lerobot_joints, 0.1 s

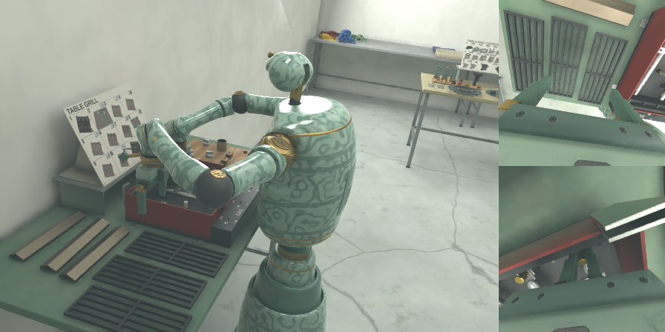R joints 92 22 -103 77 113 -87 91, 549 -121 57, 0 0 -100, -16 -99 0, 17. L joints 119 83 -101 119 138 -120 78, 383 399 236, -1 0 -100, 0 -100 0, 110. Torso joints 307. Base. Camera -195 1462 925, 24 -88 -42, -95 -31 10
{"right_j1.pos": 92.3, "right_j2.pos": 22.2, "right_j3.pos": -103.3, "right_j4.pos": 77.3, "right_j5.pos": 113.3, "right_j6.pos": -87.5, "right_j7.pos": 91.2, "right_grip.pos": 15, "left_j1.pos": 118.8, "left_j2.pos": 82.5, "left_j3.pos": -100.7, "left_j4.pos": 119.5, "left_j5.pos": 138.3, "left_j6.pos": -120.4, "left_j7.pos": 78.3, "left_grip.pos": 100, "t1.pos": 307.2, "forward.pos": 0.0, "left.pos": 0.0, "turn_left.pos": 0.0}

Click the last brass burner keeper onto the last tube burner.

{"right_j1.pos": 92.9, "right_j2.pos": 22.4, "right_j3.pos": -103.2, "right_j4.pos": 78.1, "right_j5.pos": 113.7, "right_j6.pos": -87.8, "right_j7.pos": 91.7, "right_grip.pos": 0, "left_j1.pos": 118.9, "left_j2.pos": 82.7, "left_j3.pos": -100.6, "left_j4.pos": 119.6, "left_j5.pos": 138.4, "left_j6.pos": -120.5, "left_j7.pos": 78.3, "left_grip.pos": 100, "t1.pos": 307.3, "forward.pos": 0.0, "left.pos": 0.0, "turn_left.pos": 0.0}
